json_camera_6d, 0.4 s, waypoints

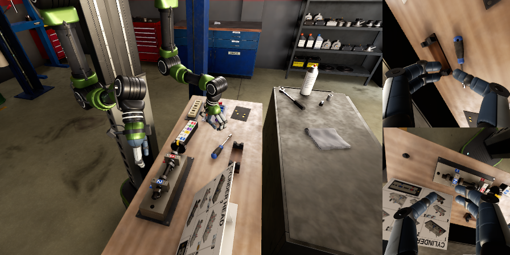R -166 103 667, 3 78 62, -13 -61 78, 35, tips 0 -27 146, 12 25 147, -12 25 147. L 137 11 1009, 28 91 31, -55 -11 83, 19, tips 0 20 129, 12 -17 130, -12 -17 130. Base. Camera 1599, -2 -79 -62
{"right": {"position": [-0.166, 0.103, 0.667], "rotation": [-0.990, 0.105, -0.089, -0.135, -0.612, 0.779], "gripper": 0.035, "thumb": [0.000, -0.027, 0.146], "index": [0.012, 0.025, 0.147], "middle": [-0.012, 0.025, 0.147]}, "left": {"position": [0.137, 0.011, 1.009], "rotation": [-0.784, 0.402, -0.473, -0.554, -0.108, 0.825], "gripper": 0.019, "thumb": [0.000, 0.020, 0.129], "index": [0.012, -0.017, 0.130], "middle": [-0.012, -0.017, 0.130]}, "base": [0.000, 0.000, 0.000]}

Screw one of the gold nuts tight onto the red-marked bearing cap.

{"right": {"position": [-0.166, 0.103, 0.667], "rotation": [-0.990, 0.105, -0.089, -0.135, -0.612, 0.779], "gripper": 0.035, "thumb": [0.000, -0.027, 0.146], "index": [0.012, 0.025, 0.147], "middle": [-0.012, 0.025, 0.147]}, "left": {"position": [0.200, -0.059, 1.115], "rotation": [0.087, 0.541, -0.836, -0.936, 0.331, 0.117], "gripper": 0.011, "thumb": [0.000, 0.017, 0.130], "index": [0.012, -0.016, 0.131], "middle": [-0.012, -0.016, 0.131]}, "base": [0.000, 0.000, 0.000]}
